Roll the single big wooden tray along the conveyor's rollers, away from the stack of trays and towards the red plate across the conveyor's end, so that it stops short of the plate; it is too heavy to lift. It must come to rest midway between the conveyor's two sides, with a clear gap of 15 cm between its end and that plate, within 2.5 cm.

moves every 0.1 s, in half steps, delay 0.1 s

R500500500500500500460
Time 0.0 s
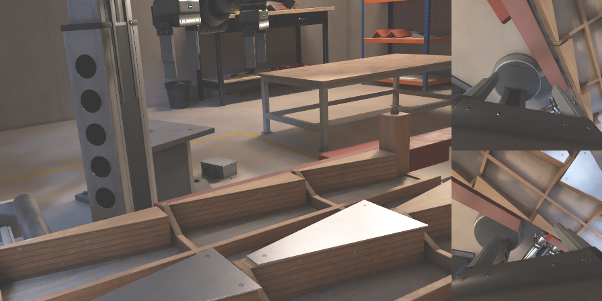C515 R478523478500600500472500404110e449433429 L516530559500600500472500404110e486498627

R494510491498492499460
R485528476495480497460
R475550462493470496500
R468568450494468494460
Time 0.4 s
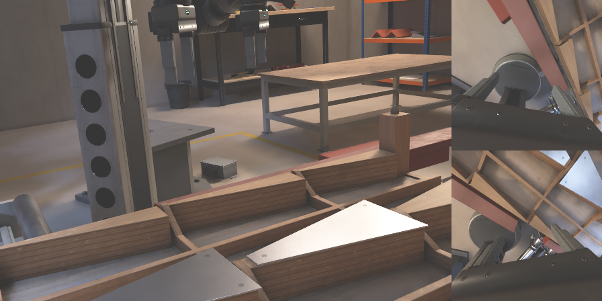C515 R476527475501600498481498402089e446433429 L516530559500600500472500404110e486498626

R464580445494468494460
R465586444493466493460
R469588446491466492460
R471588450493466493461
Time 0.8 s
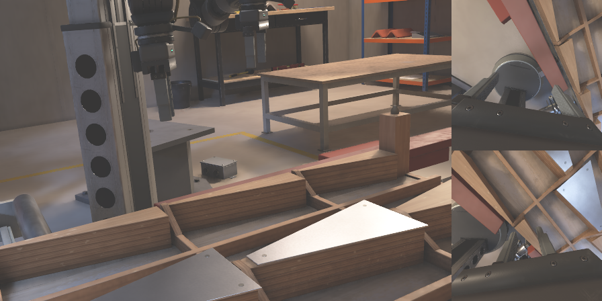C515 R469543464506600494504494400032e435433429 L516530559500600500472500404110e486498626

R472592455493466493500
R478594461493466493500
R480592468493468493500e507550519
R485588476493468493500
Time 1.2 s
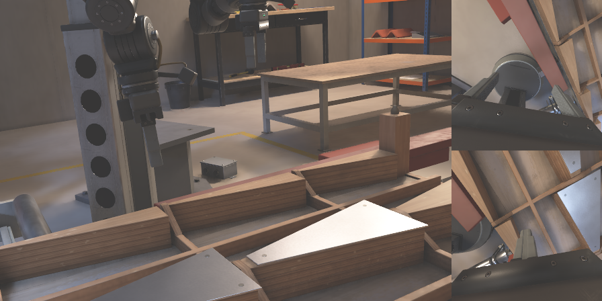C515 R464562455511599491527488404000e431440431 L516530559500600500472500404110e486498626

R489578483493470493500
R494562491493474496500
R499538497497484498500
R500516500
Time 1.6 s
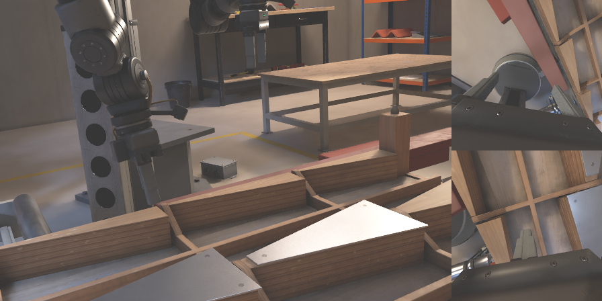C515 R462577452517598490544483412000e433450436 L516530559500600500472500404110e486498626

hold
hold
hold
R500502500
R500512500e502512501 L500510500e500510500
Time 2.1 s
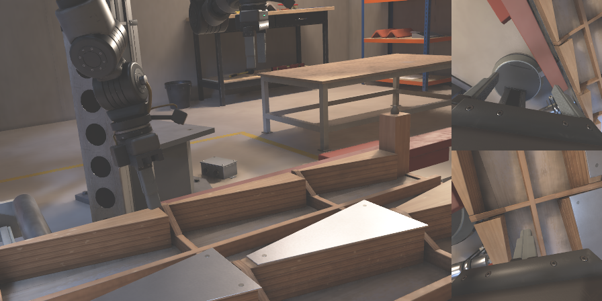C515 R462578452517598490545483413000e434452437 L516530559500600500472500404110e486498626

R502528501e502528501 L500528500e500528500
R502542501e502544501 L499546502e499542502
R502552501e502552504 L500554500e498548503
R500552500e502552504 L500552500e499546502
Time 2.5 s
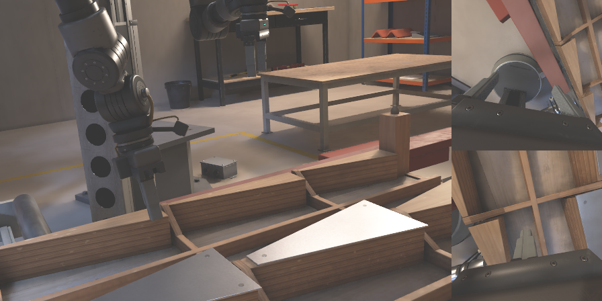C515 R462585452517598490545483413000e434457437 L516537559500600500472500404110e486503627

R499550502e501550503 L500548500e499546502
R500538500e498540496 L500538500e501546498
R500522500e497524493 L500522500e502534497
hold
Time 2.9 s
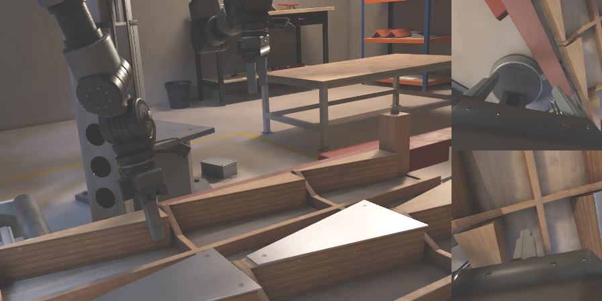C515 R462594452517598490545483413000e434467437 L516546559500600500472500404110e486512627

hold
hold
hold
R507520504
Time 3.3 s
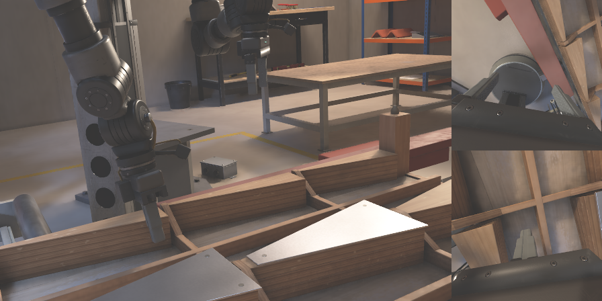C515 R462594452517598490545483413000e434468437 L516546559500600500472500404110e486514626

R513538506
R523544513
R526534515
R531522518
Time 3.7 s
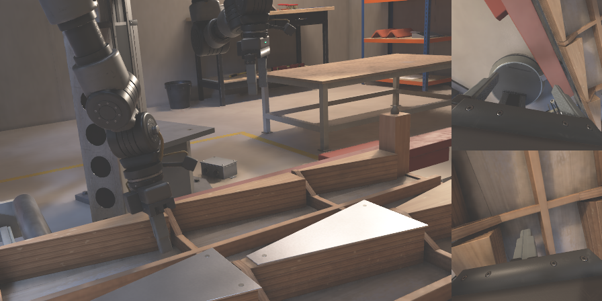C515 R465601454517598490545483412000e436473440 L516546558500600500472500404110e486514626

R533510519
R534502518
R532500517
R534500518
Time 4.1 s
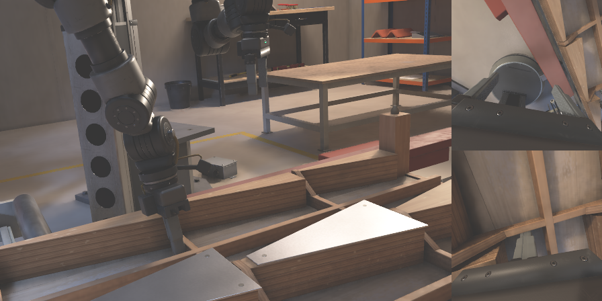C515 R470603457516598489546483413000e440477442 L516546558500600500472500404110e486514626

R539500524
R547498526
R553496528
R557496530
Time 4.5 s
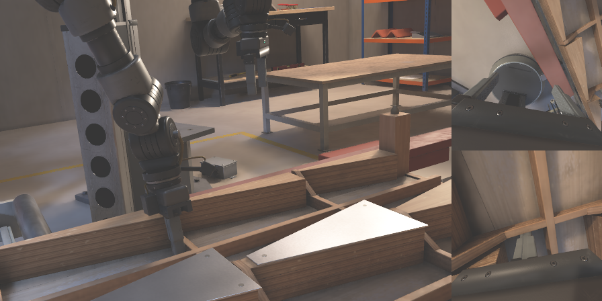C515 R470603457512598487546483413000e442478443 L516546558500600500472500404110e486514626

R563496532
R568496535
R573496539
R578496542
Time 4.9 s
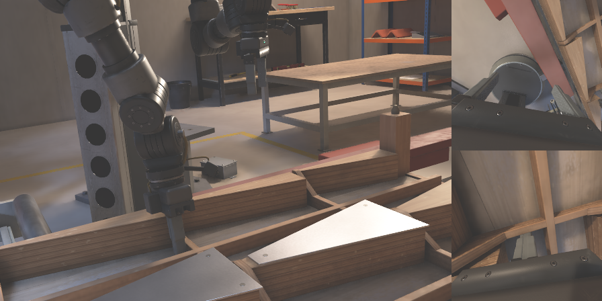C515 R471603457510598486547483413000e443478443 L516546558500600500472500404110e486514626

R581496544
R584496544
R584496544
R584496544
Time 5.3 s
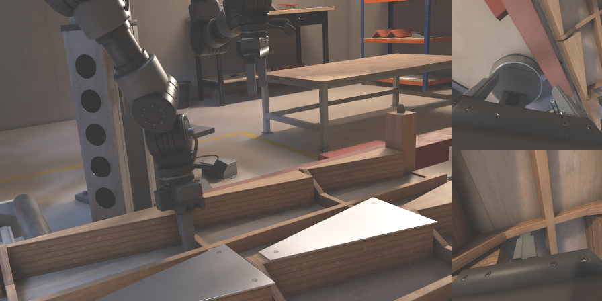C515 R476603460510598486547483413000e445479444 L516546558500600500472500404110e486514627

R586496545e528512512
R589496547e532512514
R592496549e533514515
R596496551
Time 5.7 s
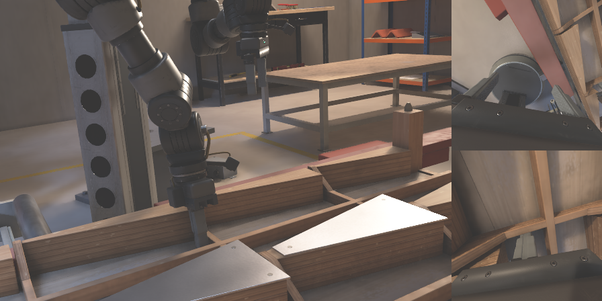C515 R481603463510598486547483413000e449481446 L516546558500600500472500404110e486514626

R602496553
R605496555
R607496556
R608496557
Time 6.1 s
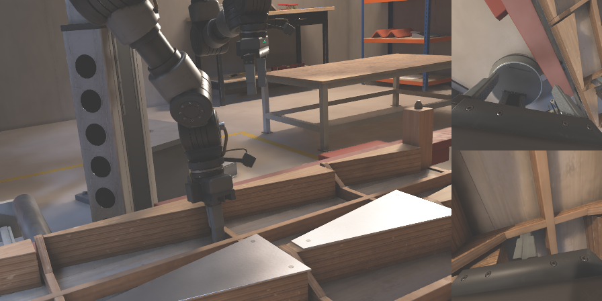C515 R490603468510598486547483413000e455483449 L516546558500600500472500404110e486514626

R608496557
R610496558
R610496558
R611494561
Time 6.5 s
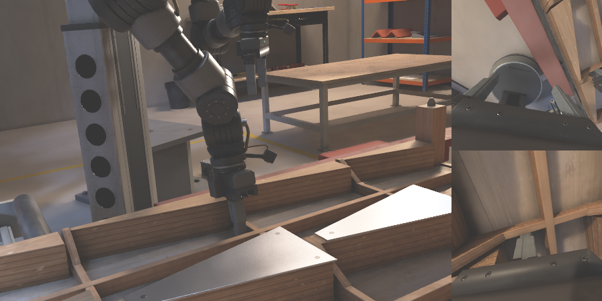C515 R501604473510598486547483413000e462486453 L516546558500600500472500404110e486514626

R613492565
R617492566
R621494568e555510541
R621494568e556508542
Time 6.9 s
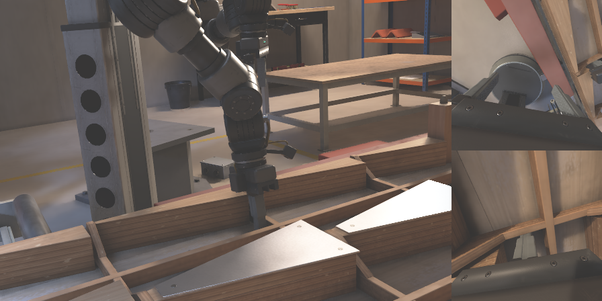C515 R511604479509598485546483413000e469489459 L516546558500600500472500404110e486514626

R614492566509498482500 L505502503
R609492563
R604492560
R602492560
